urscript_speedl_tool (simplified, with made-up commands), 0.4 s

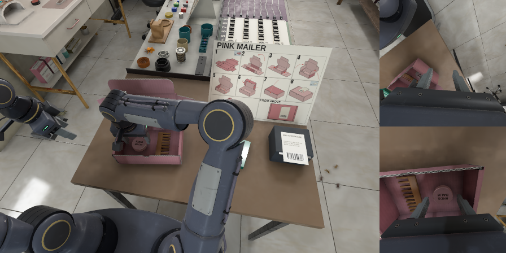R -211 633 381, 0 99 10, -100 0 3, 69. L -402 516 352, 18 96 20, -70 -2 72, 50. Base. Camera 677, -2 82 57, 100 3 0

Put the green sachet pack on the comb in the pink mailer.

right: speedl(in_tool([-0.006, -0.085, -0.150, 0.01, 0.00, 0.09]), a=5)
right: rq_move(88)
left: speedl(in_tool([0.001, 0.000, 0.000, 0.00, 0.00, 0.00]), a=5)
left: rq_move(138)
set_base([0.000, 0.000, 0.000])
